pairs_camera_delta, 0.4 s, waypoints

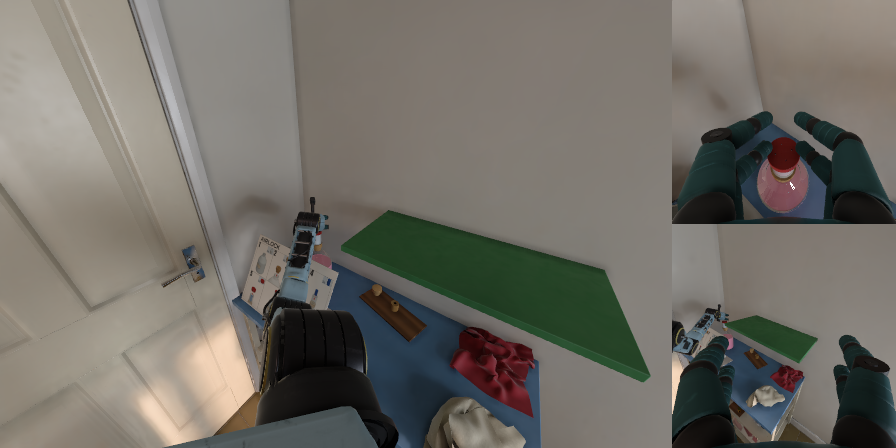R 335 148 -70, 12 -37 92, 98 -9 -16, 112, tips 19 -66 131, 19 66 131, -19 66 131, -19 -66 131. L -82 -8 925, 2 -2 100, 100 0 -2, 21, tips 19 18 131, 19 -19 131, -19 -21 131, -19 21 131. Base. Head 79 28. Camera 763, 0 -88 -47

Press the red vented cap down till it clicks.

R: position x=+0 y=+0 z=+1 | L: position x=+1 y=+0 z=+4 rotation rx=-12.0 ry=+0.0 rz=+0.0 grip=-20 thumb thumb_x=+0 thumb_y=-9 thumb_z=-3 index index_x=+0 index_y=+14 index_z=-4 middle middle_x=+0 middle_y=+13 middle_z=-4 ring ring_x=+0 ring_y=-13 ring_z=-4 | base forward=+0 left=+0 turn_left=+0.0
